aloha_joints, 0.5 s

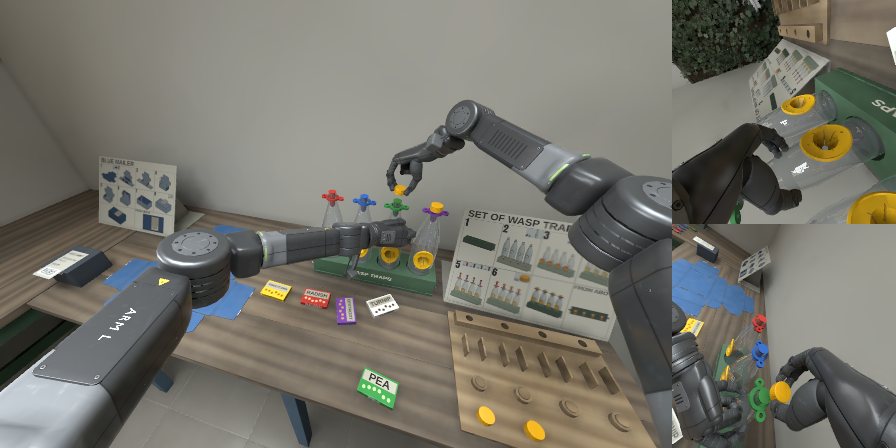R joints 102 28 -91 49 112 -63 -27, 664 -178 339, 4 5 -100, 70 71 6, 24, tips 16 28 124, 24 67 125, 6 68 125, -10 42 57, -22 41 52. L joints 83 2 -104 60 23 -4 -7, 646 -173 205, 89 -26 -37, 28 96 0, 53, tips 15 -12 124, 23 -81 125, 6 -79 125, -10 -42 57, -22 -41 52. Torso joints 358. Base. Head 0 36. Camera 85 -1 645, 80 0 -59, 0 -100 0
[1.456, 0.038, -1.813, 1.056, 0.397, -0.070, -0.129, 0.55, 0.015, -0.012, 0.124, 0.023, -0.081, 0.125, 0.006, -0.079, 0.125, -0.010, -0.042, 0.057, -0.022, -0.041, 0.052, 1.772, 0.489, -1.587, 0.851, 1.960, -1.097, -0.478, 0.25, 0.016, 0.028, 0.124, 0.024, 0.067, 0.125, 0.006, 0.068, 0.125, -0.010, 0.042, 0.057, -0.022, 0.041, 0.052, 0.358, 0.000, 0.000, 0.000, 0.002, 0.627]

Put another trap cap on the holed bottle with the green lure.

[1.452, 0.038, -1.811, 1.053, 0.395, -0.068, -0.131, 0.40, 0.018, -0.043, 0.118, 0.023, -0.063, 0.123, 0.006, -0.065, 0.121, -0.011, -0.043, 0.056, -0.022, -0.042, 0.051, 1.734, 0.645, -1.582, 1.099, 1.972, -0.902, -0.431, 0.10, 0.016, 0.034, 0.122, 0.024, 0.063, 0.124, 0.006, 0.064, 0.124, -0.010, 0.042, 0.057, -0.021, 0.041, 0.052, 0.359, 0.000, 0.000, 0.000, 0.004, 0.629]
